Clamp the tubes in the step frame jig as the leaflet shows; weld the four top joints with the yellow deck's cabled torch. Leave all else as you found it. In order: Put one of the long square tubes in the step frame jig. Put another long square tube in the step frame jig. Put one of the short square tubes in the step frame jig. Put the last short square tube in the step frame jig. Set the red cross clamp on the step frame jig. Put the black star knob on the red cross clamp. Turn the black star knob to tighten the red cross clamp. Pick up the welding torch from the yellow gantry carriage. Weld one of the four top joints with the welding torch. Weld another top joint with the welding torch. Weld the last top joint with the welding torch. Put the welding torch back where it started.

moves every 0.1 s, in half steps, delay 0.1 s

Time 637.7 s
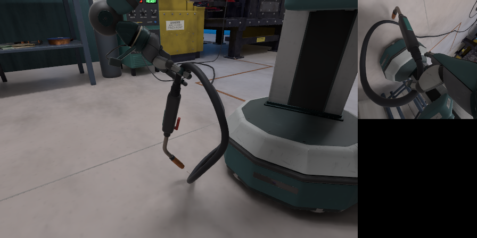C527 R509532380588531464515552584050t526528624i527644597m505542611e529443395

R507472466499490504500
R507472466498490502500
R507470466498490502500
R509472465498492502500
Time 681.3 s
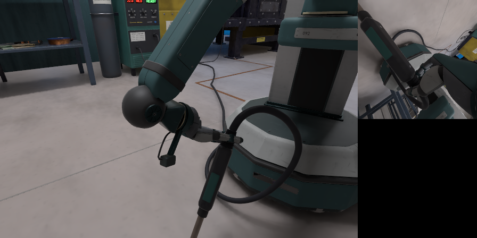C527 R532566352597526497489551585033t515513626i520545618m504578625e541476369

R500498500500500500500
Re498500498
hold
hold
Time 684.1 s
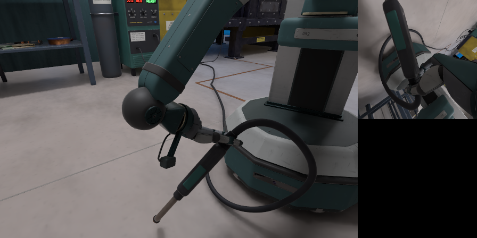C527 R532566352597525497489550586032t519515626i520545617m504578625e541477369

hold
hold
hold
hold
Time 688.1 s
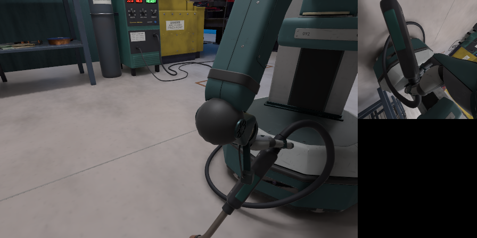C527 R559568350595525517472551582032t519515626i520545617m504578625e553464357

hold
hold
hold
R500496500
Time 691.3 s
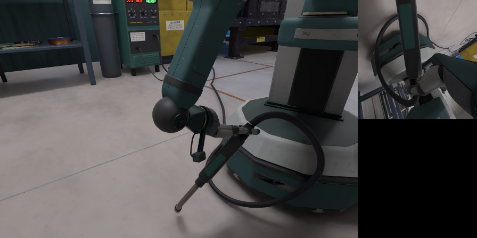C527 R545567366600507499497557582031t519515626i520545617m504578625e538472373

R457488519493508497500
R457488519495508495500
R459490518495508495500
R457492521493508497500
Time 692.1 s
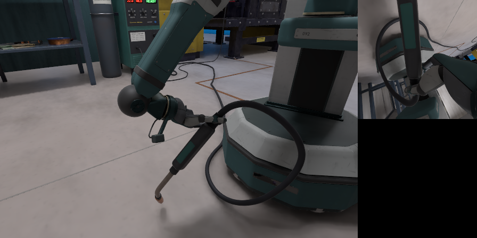C527 R527564374599501486511563577031t519515626i520545617m504578625e532481386

R457500521491506504500
R460500522491506506500
R460500524489506506500
R460502526489506506500
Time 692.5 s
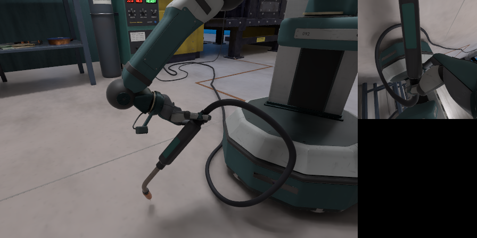C527 R518565378598503480513567573031t519515626i520545617m504578625e530485392

R463506528491506508500
R465508529490506510500
R466508531490506510500
R467508531492506510500
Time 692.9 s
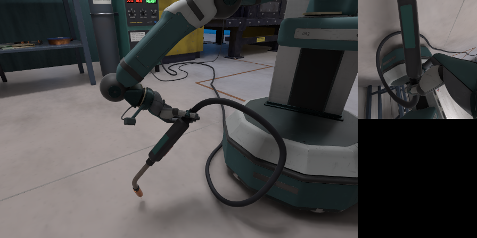C527 R509567385596507474513573567031t520515626i520545617m504578625e529490398

R471506528492506510500
R481504518
R491500506
hold
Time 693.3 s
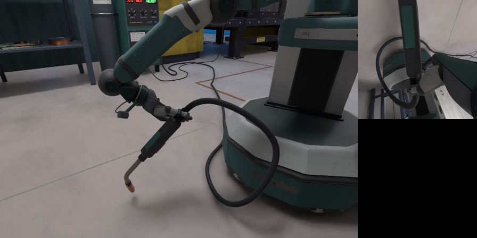C527 R506569388595509472512575565031t520515626i520545617m504578625e529493402

hold
R500496498496498503500
hold
R498498500
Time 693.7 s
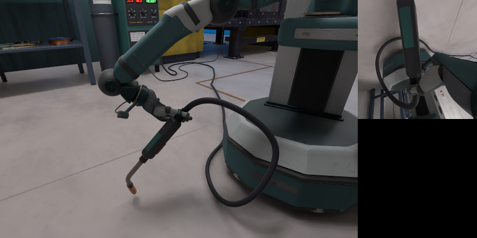C527 R506568388596509472512575565031t520515626i520545617m504578625e529492401

R498498500
hold
hold
hold
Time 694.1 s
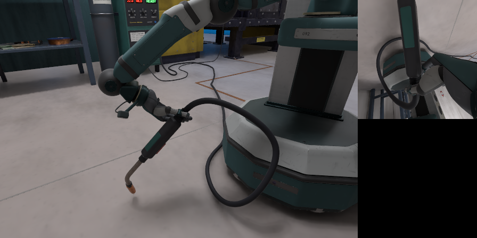C527 R506568388596509472512575565031t520515626i520545617m504578625e529492401

R516494491500496498500
R537490480503494493500
R549488472504492491500
R553490467506490491500
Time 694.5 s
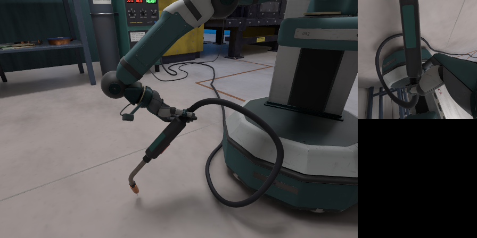C527 R513567385597505475513573567031t520515626i520545617m504578625e529487398

R554490467506488491500
R554490467506488491500
R554488467506488491500
R556488466508486490500
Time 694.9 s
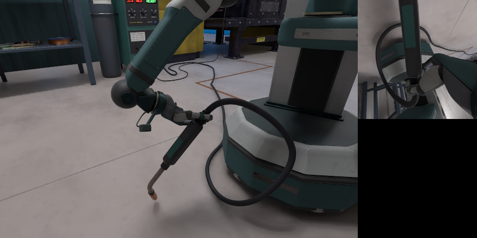C527 R525566378599499483513568573031t520515626i520545617m504578625e531481390

R555488469508486490500
R555488469508486490500
R555488469508484490500
R555488469508484490500
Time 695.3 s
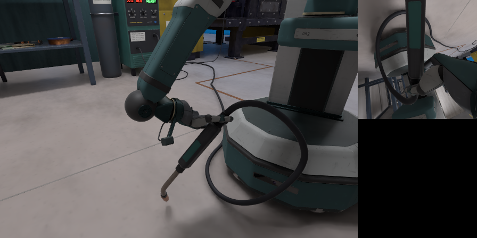C527 R538563371599491494510560579030t520516626i520544617m504578625e534479381

R546490474507486493500
R535492481505488495500
R518494490
R505496497
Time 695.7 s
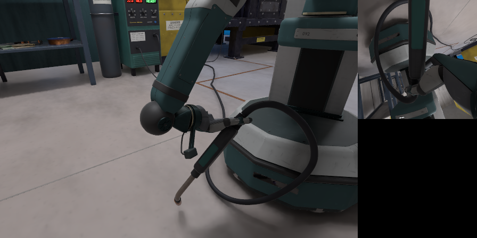C527 R544562368599488500507557582030t519516626i520544617m504578625e537478375

hold
hold
R500498500
hold
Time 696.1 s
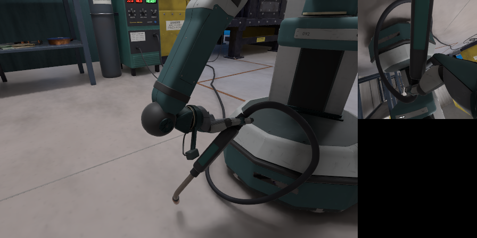C527 R544562368599488500507557582030t519516626i520544617m504578625e537479375

hold
hold
R500500500
R500504500
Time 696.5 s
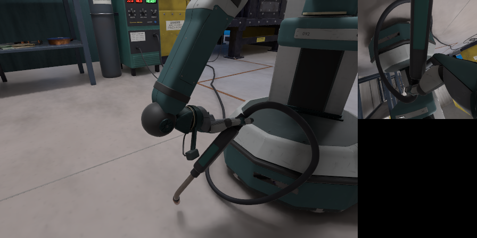C527 R544562368599488500507557582030t519516626i520544617m504578625e537479375

R500508500
R500508500
R502508502
R502508502
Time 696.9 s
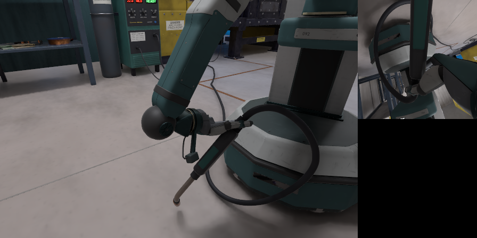C527 R544565368599488500507557582030t519516626i520544617m504578625e538481375

R500508500
R500508498
R500508500
R500508500
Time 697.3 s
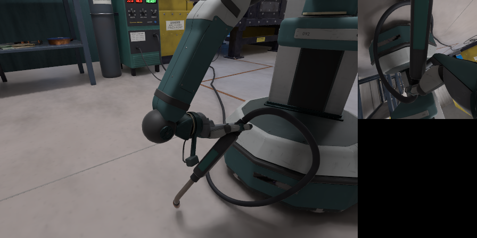C527 R544567368599488500507557582030t519516626i520544617m504578625e538484375

R500508500
R500508500
R500508500
R500508500
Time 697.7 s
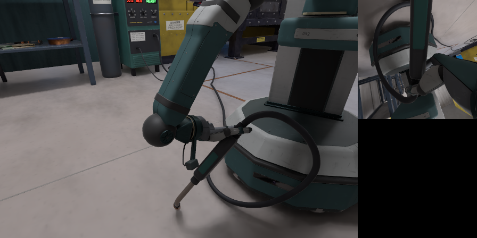C527 R544570368599488500507557582030t519516626i520544617m504578625e538487375

R502508500
R502508500
R500508500
R500510500
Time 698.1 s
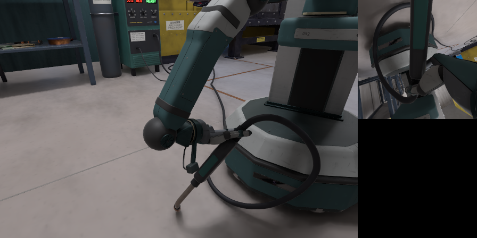C527 R544572368599488500507557582030t519516626i520544617m504578625e538489375

R500510500
R500494500
hold
hold
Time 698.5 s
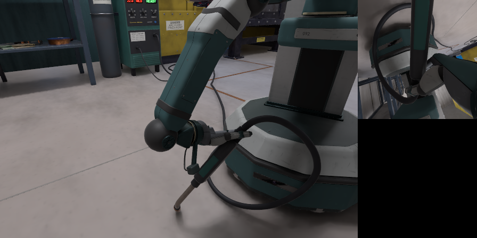C527 R544572368599488500507557582030t518515626i520543616m504578625e538489375

hold
hold
hold
R513496502498498502500
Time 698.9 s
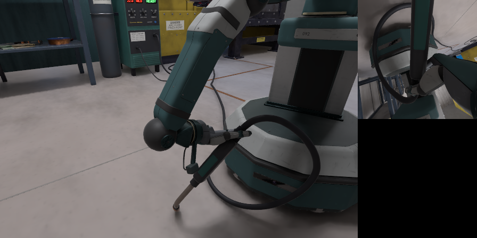C527 R544572368599488500507557582030t518515626i520543616m504578625e538489375

R527494505499496504500
R536494505499496504500
R536494505497494505500
R533496504
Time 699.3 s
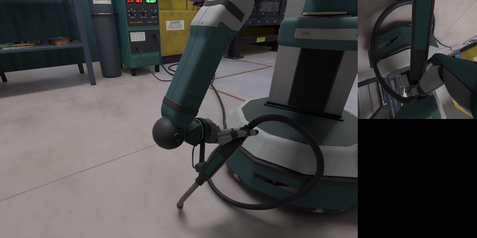C527 R552571370599490503503557582030t518515626i520543616m504578625e539482373

R529496504499496504500
R517502503499498504500
R504506501497500505500
R490504502495502505500
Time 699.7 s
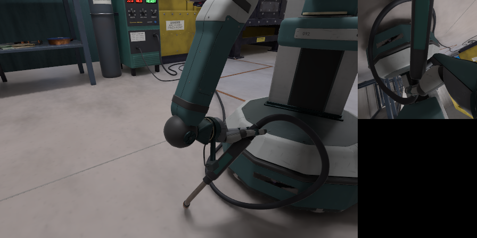C527 R554573370600492504502557582030t518515626i520543616m504578625e539480372

R483498506495504505500
R477490509496506503500
R476486511496508503500
R474484511497508505500
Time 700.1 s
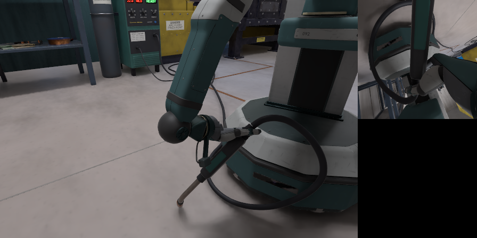C527 R550572372600494499504559581030t518515626i520543616m504578625e537479375

R474484511497508505500
R474484511497508505500
R474484511495506505500
R472484512497506505500
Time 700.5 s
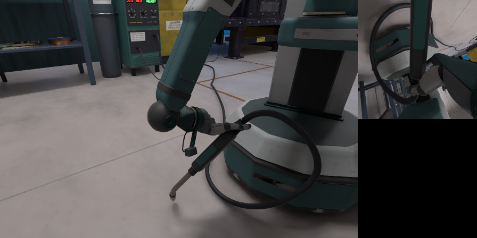C527 R544569374600497493508560580030t519515626i520543616m504578625e535476380

R471486510496506503500
R472486512496506503500
R474486511496506503500
R472488512499506504500
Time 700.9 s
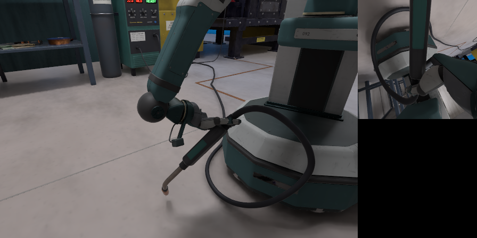C527 R538567377599498487511561578030t518515626i520543616m504578625e532475384

R471490510499506504500
R472488512497506505500
R474488511497506505500
R483492507
